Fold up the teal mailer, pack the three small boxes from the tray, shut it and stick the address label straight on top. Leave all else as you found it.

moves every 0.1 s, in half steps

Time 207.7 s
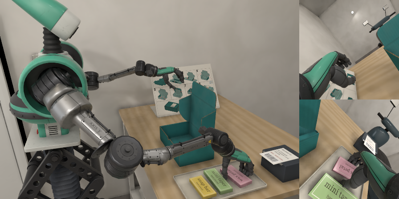C520 R575651445500600500591500541063t515508625i521586625m504586626r488586622l473587609e480593392 L536594566556582510419557485040t515481624i521426625m504426626r488425621l473424609e413591589

Rt500511500i500487500m500488500r500488500l500487500
Rt500506500i500495500m500493500r500494500l500495500
Rt500504499i499500500m500501499r500499500
Rt500510499i500498500m500501499
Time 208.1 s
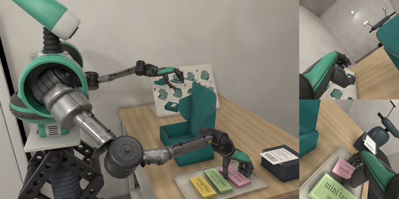C520 R575651445500600500591500541053t516510625i521578625m504578626r487578622l473576609e480593392 L536594566556582510419557485040t515481624i521426625m504426626r488425621l473424609e413591589

Rt500516498i500495499m500499499r500499500
Ri500493499m500497499
Rt500516498i500491499m500494499l500498500
Rt499515498
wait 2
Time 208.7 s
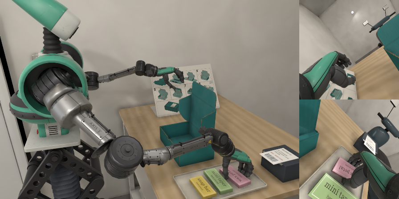C520 R575651445500600500591500541051t516513624i521579625m504579625r487579622l473575609e480593392 L536594566556582510419557485040t515481624i521426625m504426626r488425621l473424609e413591589

hold
hold
hold
R498498499
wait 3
R496448499500502500500
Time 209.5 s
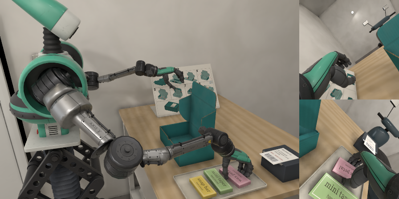C520 R575651444500600500591500541051t515513624i521579625m504579625r487579622l473575609e480593392 L536594566556582510419557485040t515481624i521426625m504426626r488425621l473424609e413591589

R490398499e503468468
R473376507500504500500e500462458
R457396512499504502500
R466434511
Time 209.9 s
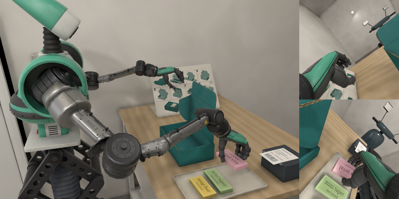C520 R570630446500600500592500539051t515513624i521579625m504579625r487579622l473575609e480587385 L536594566556582511419557485040t515481624i521426625m504426626r488425621l473424609e413591589

R479472508500502500500
R452492521
R412492537499504502500
R387494546499504502500
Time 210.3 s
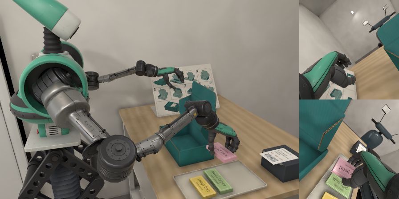C520 R559626450500600500593500537051t515513624i521578625m504579625r487579622l473575609e476587381 L536595566556582510419557485040t515481624i521426625m504426626r488425621l473424609e413591589

R383496549500504500500
R384502556499504502500
R394504563499504502500
R421508585499504502500
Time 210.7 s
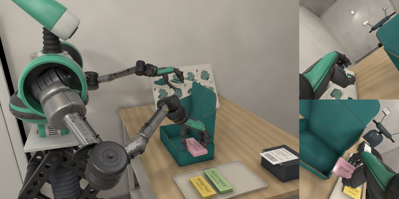C520 R536626461501600500594499534051t515513624i521578625m504579625r487579622l473575609e471590378 L535594566556582510419557485040t515481624i521426625m504426626r488425621l473424609e413591589

R455510605499506502500
R487510621
R510512624499504502500e543530615
R520512625500504500500e540518618
